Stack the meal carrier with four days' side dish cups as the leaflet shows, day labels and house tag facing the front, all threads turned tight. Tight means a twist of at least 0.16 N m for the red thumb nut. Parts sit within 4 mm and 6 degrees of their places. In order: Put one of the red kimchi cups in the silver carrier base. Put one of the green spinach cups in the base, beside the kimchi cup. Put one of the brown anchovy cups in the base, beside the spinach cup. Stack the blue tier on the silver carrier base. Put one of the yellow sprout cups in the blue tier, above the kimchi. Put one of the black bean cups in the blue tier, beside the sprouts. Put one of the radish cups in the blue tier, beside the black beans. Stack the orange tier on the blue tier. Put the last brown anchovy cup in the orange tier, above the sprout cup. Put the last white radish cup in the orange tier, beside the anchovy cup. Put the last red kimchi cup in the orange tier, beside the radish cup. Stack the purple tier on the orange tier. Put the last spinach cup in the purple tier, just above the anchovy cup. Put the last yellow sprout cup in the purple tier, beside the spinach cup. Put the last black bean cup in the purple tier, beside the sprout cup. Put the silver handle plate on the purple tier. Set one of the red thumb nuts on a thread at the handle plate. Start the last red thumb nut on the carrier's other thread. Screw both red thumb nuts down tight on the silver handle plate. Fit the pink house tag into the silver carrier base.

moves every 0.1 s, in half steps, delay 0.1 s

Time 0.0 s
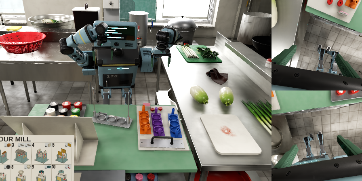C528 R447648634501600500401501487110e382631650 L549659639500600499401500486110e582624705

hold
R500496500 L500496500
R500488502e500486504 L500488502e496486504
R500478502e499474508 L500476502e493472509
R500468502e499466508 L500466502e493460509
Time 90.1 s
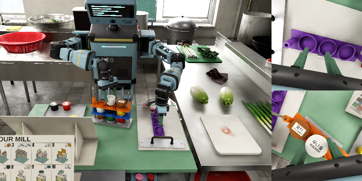C528 R467682554519596478421501439055e386619591 L541708537500600500497500600046e573638606

hold
hold
hold
R500500500
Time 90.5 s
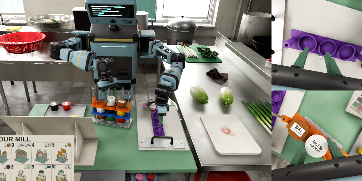C528 R467683553519596478421501439055e386619591 L541708537500600500497500600046e573638606

R500504502
R500510502
R502512502
R502510500
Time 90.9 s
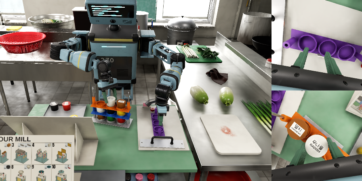C528 R467684554519596478421501439055e386620591 L541708537500600500497500600046e573638606

R500510500
R498512500
R500510500
R500504500
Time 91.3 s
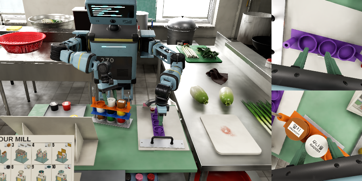C528 R468686554519596478421501439055e386621591 L541708537500600500497500600046e573638606

R500502500500498500500
hold
R500502500500500500500
hold
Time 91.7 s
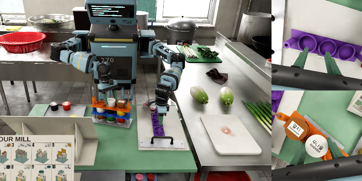C528 R468686553519595477421501438055e386622591 L541708537500600500497500600046e573638606

hold
R500502500500500500511
hold
hold
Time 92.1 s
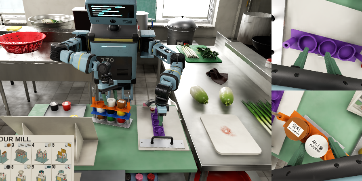C528 R468687554519595477421501438066e386622591 L541708537500600500497500600046e573638606

hold
R500494500
R500484500
R498470500
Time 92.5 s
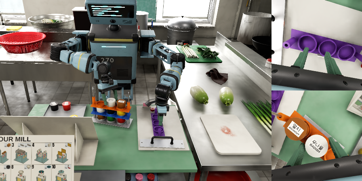C528 R468686553519595477421501438066e386622591 L541708537500600500497500600046e573638606

R496456500502502500500e496472506
R484454496502508500500
R460466494506516498500
R436486496510528498500
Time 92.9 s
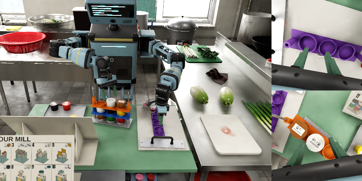C528 R465677553519596477419502442066e384616592 L541708537499600500497500600046e572638607

R418496499512538498500
R412502511514546500500
R418506531516552500500
R432506550516556500503e448488524
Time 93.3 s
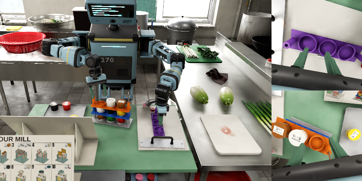C528 R448676555514597482405508469066e373616596 L541708537500600500497500600046e572638606

R446506564514560500500e456484524
R454506568514560502500e462488522
R458510564514560502500e466492520
R458516556514562504500e472498516
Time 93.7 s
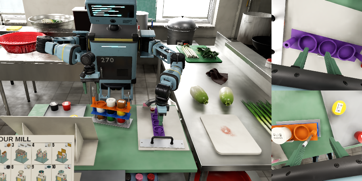C528 R436678568507599488401509514069e362613601 L541708537499600500497500600046e573638607

R454518542512562504500e474500516
R450518530510562506500e474502516
R446522524510562506500e476504516
R446524518508562508500
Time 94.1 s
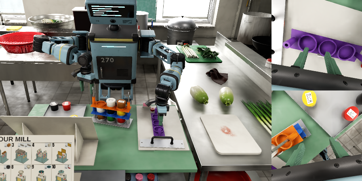C528 R426682577500600495418503557069e356613605 L541708537499600500497500600046e573638606

R446526514506562508500
R446528512504562510500
R446528512504562510500
R448528512504562512500e480504514
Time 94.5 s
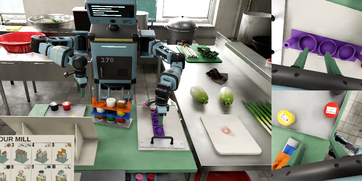C528 R416687580493600500448496585069e350615608 L541708537499600500497500600046e573638606

R448528514502562514500
R450526512500560514500
R450528514500560514500
R448526512498560516500
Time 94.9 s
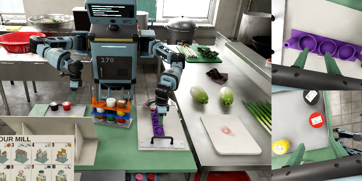C528 R403694583485599508498492600069e346617611 L541708537499600500497500600046e573638606

R448526512496560516500
R452526512496558516500e486506512
R458528510496550516500e490504508
R466526506496538512500
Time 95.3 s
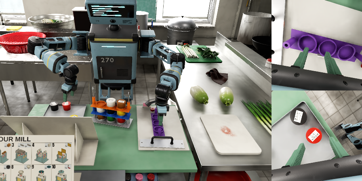C528 R392700586479597514542496591069e343620614 L541708537499600500497500600046e573638606

R478524504498524508500
R488518504498512504500
hold
R500502500
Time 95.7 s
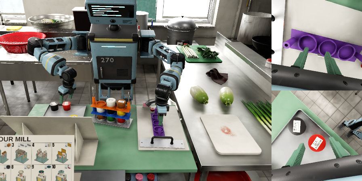C528 R388704587476596516556500583069e341622615 L541708537500600500497500600046e573638606

hold
hold
hold
R498510500
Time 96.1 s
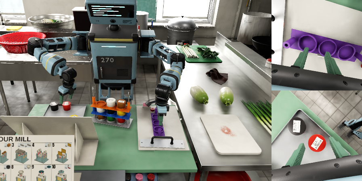C528 R388704587476596516556500583069e341622615 L541708537500600500497500600046e572638606

R498522500
R498532498
R498536498
R498534500
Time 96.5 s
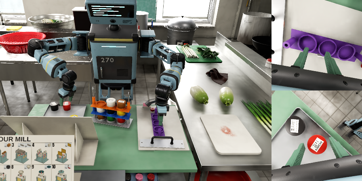C528 R388710586476596516556500583069e342624614 L541708537500600500497500600046e572638606

R500526502
R500514500
hold
hold
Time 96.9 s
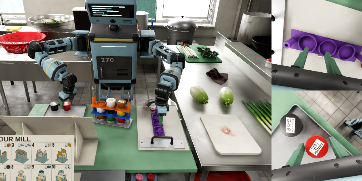C528 R388714586476596516556500583069e343627613 L541708537500600500497500600046e572638606

R500500500500500500479
hold
hold
hold
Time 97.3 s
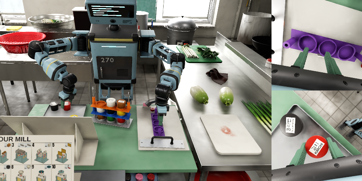C528 R388714586476596516556500583055e343627613 L541708537500600500497500600046e572638606

R500498500
R502488500
R506474500500498500500
R522460500500490498500e510474494
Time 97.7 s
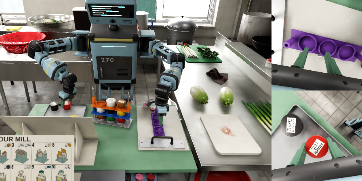C528 R388713586476596516556500583055e343626613 L541708537500600500497500600046e572638606

R542448500500480498500
R560446500500472498500
R568450500500468496500
R572452497500468496500
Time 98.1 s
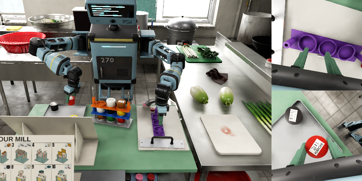C528 R398702586475596512541500591055e346620611 L541708537500600500497500600046e573638606

R576452495500468496500
R578450491500466498500
R576450489500466498500e556466472
R576448483500466498500
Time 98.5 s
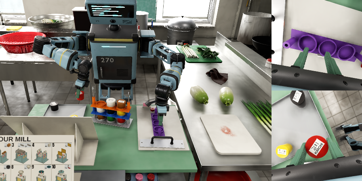C528 R414691585475597505517499599055e356615604 L541708537500600500497500600046e573638606

R578448479498466498500
R582452475498468500500
R586454471498468500500
R590460465500470500500
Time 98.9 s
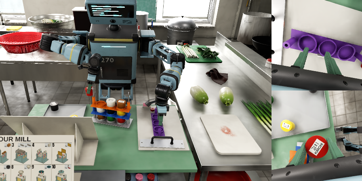C528 R431680580475597498492500600055e370609598 L541708537500600500497500600046e573638606

R590466461500470500500e586484481
R578472457498470502500
R562476454498470502500
R534486448498470502500
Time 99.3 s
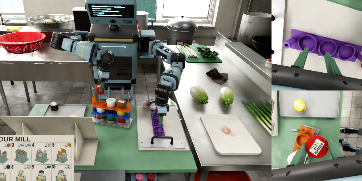C528 R449673572475597492469500595055e388606594 L541708537500600500497500600046e573638606

R510496444498470502500
R494514452498476502500
R490530468500484502500
R490534482500490502500
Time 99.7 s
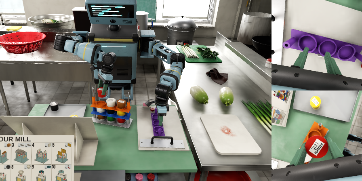C528 R451674561476596487452500588055e393607593 L541708537500600500497500600046e573638606

R494528490
R498514496498498500500
R500504500
hold
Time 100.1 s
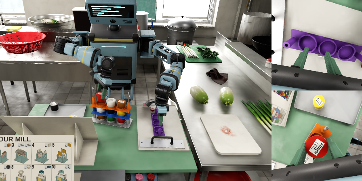C528 R450679559476596486448500586055e393611592 L541708537500600500497500600046e573638606

hold
R498506494
R498514490
R498520490
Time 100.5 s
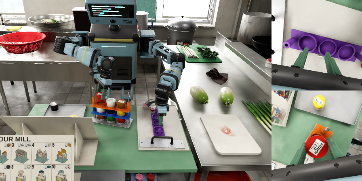C528 R450680559476596485448500586055e393611592 L541708537500600500497500600046e573638606

R498518494
R500510498
hold
hold
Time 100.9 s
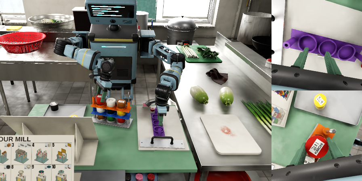C528 R450683557476596485449500586055e393613591 L541708537500600500497500600046e573638606

hold
R500502500
R498508500
R498512502
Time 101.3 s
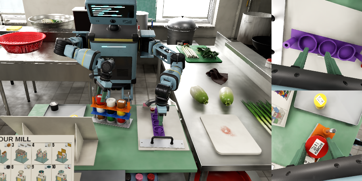C528 R450683557476596485449500586055e393613591 L541708537500600500497500600046e573638606

R500512502
R500510500
R500510500
R500510500
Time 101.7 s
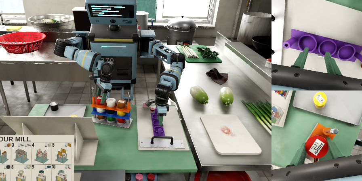C528 R450686558476596485448500586055e393615591 L541708537500600500497500600046e573638606

hold
R500500500
hold
hold
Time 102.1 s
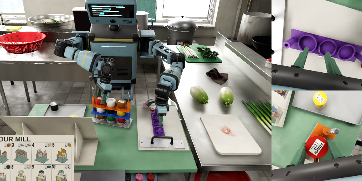C528 R450687558476596485449500586055e393615591 L541708537500600500497500600046e573638606

hold
hold
hold
L496508500
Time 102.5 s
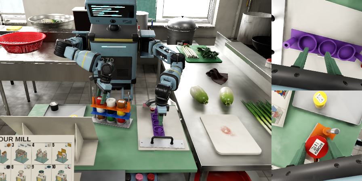C528 R450687558476596485449500586055e393615591 L541708537500600500497500600046e573638606

L494520502500502500500
L494532504
L496538504
L498534502
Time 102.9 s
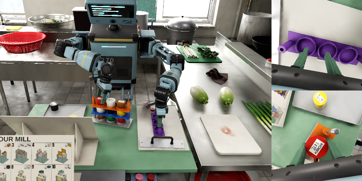C528 R450687558476596485449500586055e393615591 L540713538499600500498500600046e572640606

L500524500498500500500
L500512500
L500504500
hold
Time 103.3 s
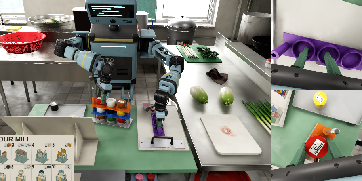C528 R450687558476596485449500586055e393615591 L539718538499600499498501600046e571643606

R500500500502500500511 L500500500500500500460
L500500500500500500460
L500500500500500500463
hold
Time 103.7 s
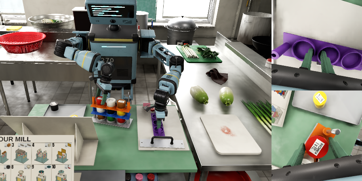C528 R450687558476596486449499586066e393615591 L539718538499600499498501600019e571643606

hold
hold
R500494500 L500492500
R500482500 L498480500
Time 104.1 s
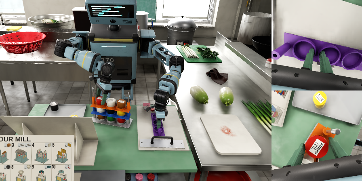C528 R450687558476596486449499586066e393615591 L539718538499600499498501600018e571643606

R498464502 L492460504500496500500
R496450506 L482436512502488500500
R484454512500496500500 L470422520502480502500e512456504
R466470518500494500500 L458416526500472502500
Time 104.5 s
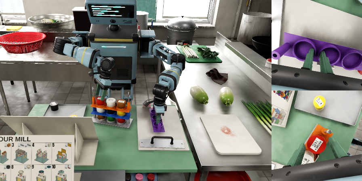C528 R449678558476596486448499585066e392612592 L537707539499600499492501600018e573639607

R444488508500490498500 L450414532502466500500
R426500487500488498500 L444414532502466500500
R416506463500486500503 L444414532502464500500
R414508449502486500500 L444412532502464500500e490454496
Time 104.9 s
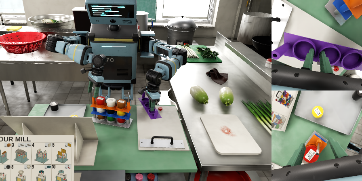C528 R436676558478596484441500581066e380609595 L526689546499600499468501595018e575630608

R414510445502486500500 L446412532502464500500e486450496
R414514443500484500500 L446414532502464500500e484454496
R412518447500484500500 L446418530502466500500e480458494
R412526451500484500500 L444422526502466500500e474458492
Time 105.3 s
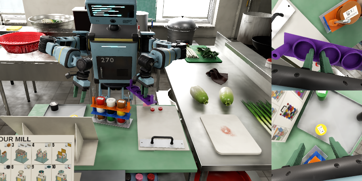C528 R417679546480596482432500574069e368612598 L515670554500600499443500582018e573620607

R412530455498482500500 L440428514500464500500
R412536457498482502500 L432434502500464500500
R414542459498482502500 L426446489502464500500
R416546461498482500500e470524514 L420460475500464500500
